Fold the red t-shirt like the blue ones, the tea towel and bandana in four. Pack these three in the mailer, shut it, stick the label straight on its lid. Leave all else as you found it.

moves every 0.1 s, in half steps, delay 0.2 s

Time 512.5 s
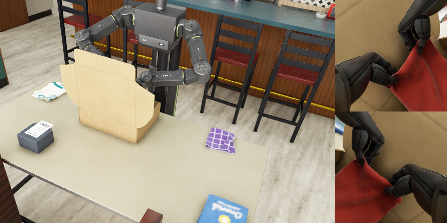C535 R439716565497588453495453412002t514529605i519544606m504544607r489540602l477540592e394676665 L460716556467588466561547564002t514473606i522459605m505457607r489460603l477460592e564677595

Lt502468486
R502498504 Li496516492
R504498507 L503498505t503467485i497517492m500511494
R505498513502500499500 L505498511501500497500
R508500521504500500500 L508500521t504466484i497518491
R512500528 L513500529503500496500
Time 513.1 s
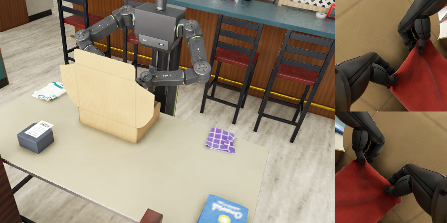C535 R439716565497588453495453412002t514529605i519544606m504544607r489540602l477540592e394676665 L460716556467588466561547564002t513473606i518458606m506457607r489460603l477460592e564677595

R515502535507500501500 L516502537504500495500t503465483i497518491
R518504540507500501500 L518504540506500495500
R519506542509500500500 L517506543506500495500t503464483
R517508543509500500500 L518508545506500495500t503464482i497519490m497512493
R519510542509500500500 L517510543508502494500t504463481i497520490
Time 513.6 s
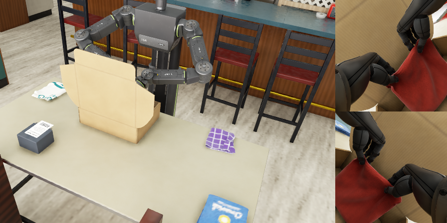C535 R441717571497590457495457410002t514529605i519544606m504544607r489540602l477540592e393676666 L463717562470590469562544565002t514472606i518458606m507457607r489460603l477460592e566677595

R519514542511500499500e497498504 L518514540507502492500
R518518540511498499500 L517518538507502492500t504462480
R517520538511498499500 L517522538507502492500
R516524537509498500500 L516524537508502494500e504502503
R515526535509498500500 L515526537506502495500e505502502
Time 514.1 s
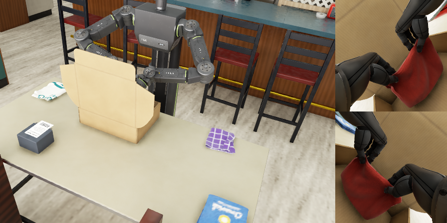C535 R445720580498593463495463407002t514529605i519544606m504543607r489540602l477540592e392676669 L467720570474593473565537567002t513472606i518458605m504457607r489460603l477460592e569678597

R515528535509498500500 L515528535506502495500e504504503
R515528535511498499500 L515528535505502493500
R515528535511498499500 L515528535507502492500
R515528533511498499500 L515528533507502492500
R515530533511498499500 L515530533507502492500
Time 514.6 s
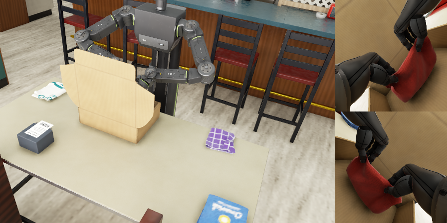C535 R448725586498595469496469405002t514529605i519544606m504543607r489540602l477540592e392678670 L470725577477595477567532567002t513472606i518458605m504457607r489460603l477460592e570678597

R515530533511496499500 L514530531507504492500
R514532531511496499500 L512532532507504492500
R514530531511496499500 L512532532508504494500
R513532529512496501500e503504501 L512532532508504494500
R514532531512498501500e504506500 L514532531507504492500
